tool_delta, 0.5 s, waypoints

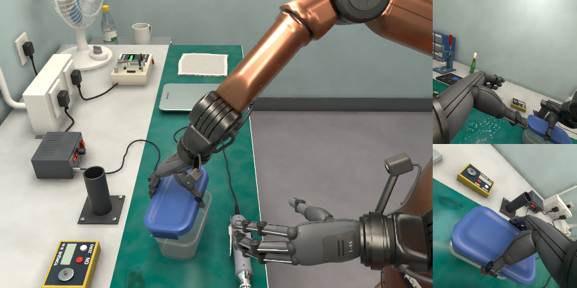R -77 577 592, 13 99 -9, -91 16 39, 81, tips 14 -14 101, 18 94 101, 3 95 102, -11 97 98. L 69 392 373, -60 33 73, 80 12 59, 81, tips 13 10 103, 18 -89 104, 3 -89 105, -11 -90 102. Camera 681, 0 60 80, 100 0 0

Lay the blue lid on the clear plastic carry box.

R498499507499502500500t497508502i499494502m501496500r500498501 L500500500
